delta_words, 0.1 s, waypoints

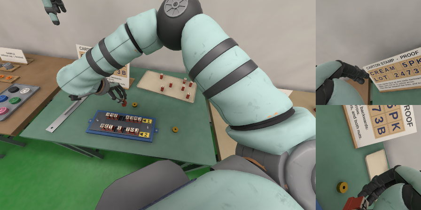R -140 377 300, 41 90 -14, 10 10 99, 13, tips 12 26 104, 20 51 105, 5 52 105. L -245 89 338, 0 100 0, 39 0 -92, 81, tips 13 10 103, 20 -89 104, 5 -89 105. Base. Head -23 47. Camera 503, 4 81 59, 100 -5 0

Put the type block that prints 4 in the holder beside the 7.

R left 38 down 13 near 82 tipnear 2 cw 3 tipright 2 close 12t502516495i498491497m500495498 L right 0 tipaway 0t500500500i500500500m500500500 B500500500
